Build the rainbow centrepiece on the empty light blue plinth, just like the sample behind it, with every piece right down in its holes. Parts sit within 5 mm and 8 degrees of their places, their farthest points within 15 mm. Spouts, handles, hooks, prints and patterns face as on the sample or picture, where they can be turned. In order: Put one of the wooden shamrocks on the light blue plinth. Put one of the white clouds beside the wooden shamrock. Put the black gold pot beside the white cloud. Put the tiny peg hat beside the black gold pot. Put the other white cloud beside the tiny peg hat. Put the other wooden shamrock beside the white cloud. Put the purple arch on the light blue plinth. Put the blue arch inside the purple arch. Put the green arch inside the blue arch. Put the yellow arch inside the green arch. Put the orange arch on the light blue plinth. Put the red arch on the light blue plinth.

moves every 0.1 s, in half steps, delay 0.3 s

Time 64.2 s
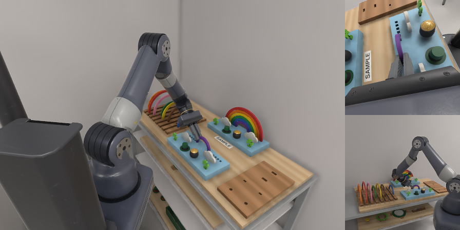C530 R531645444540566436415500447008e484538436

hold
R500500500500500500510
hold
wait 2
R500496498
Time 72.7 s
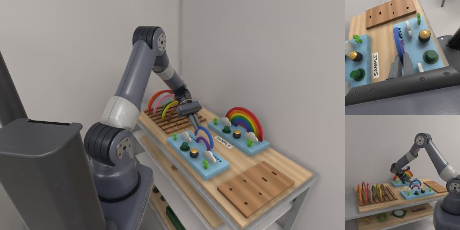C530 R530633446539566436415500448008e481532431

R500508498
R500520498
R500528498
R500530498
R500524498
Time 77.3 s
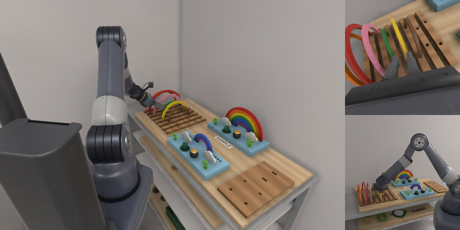C530 R483636512570564533543500410022e446532439

hold
hold
hold
hold
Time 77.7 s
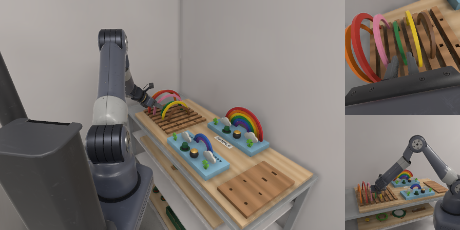C530 R482639517566563541552500415022e447535441

R506502500
R510508504
R518514508
R522518513
R520516510
R514510506500498502500
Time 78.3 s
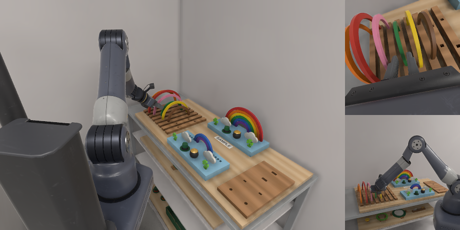C530 R483640518566563541552500415022e447536441

hold
R502500498500500500500
hold
R500500498500500500478
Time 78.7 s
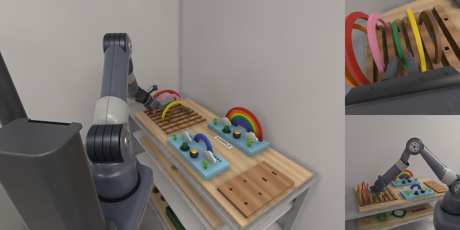C530 R487644520565564541553500415022e449538444

hold
hold
hold
hold
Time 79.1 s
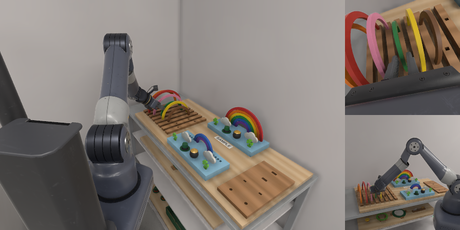C530 R487644520565564541553500415016e450539444

hold
R500492498
R500484498
R502470498
R502454496
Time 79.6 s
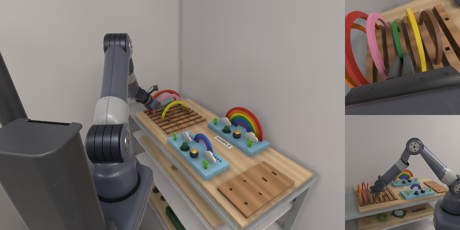C530 R487644520565564541553500415008e450539444

R504434492500504500500
R508416484500508500500
R519408472500516500500
R529410457500526500500
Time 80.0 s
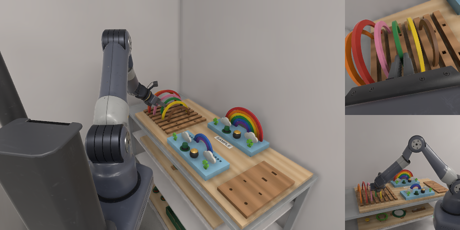C530 R487636520565564540553500415008e450535441

R535424447500532500500
R537444441500536500500
R540464437500540500500
R540478437500540500500
